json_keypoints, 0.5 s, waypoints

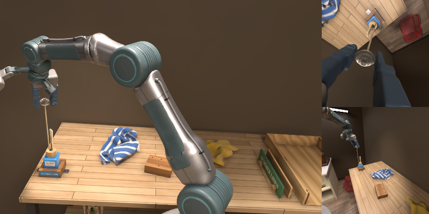R 432 581 338, 30 19 -94, -53 85 0, 41. Base. Camera -590 187 853, 90 -6 -44, -2 -100 8
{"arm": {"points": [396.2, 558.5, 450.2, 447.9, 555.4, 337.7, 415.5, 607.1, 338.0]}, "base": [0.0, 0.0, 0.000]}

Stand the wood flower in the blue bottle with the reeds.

{"arm": {"points": [420.5, 558.9, 441.3, 469.9, 557.7, 328.1, 438.8, 607.4, 329.2]}, "base": [0.1, -0.1, 0.000]}
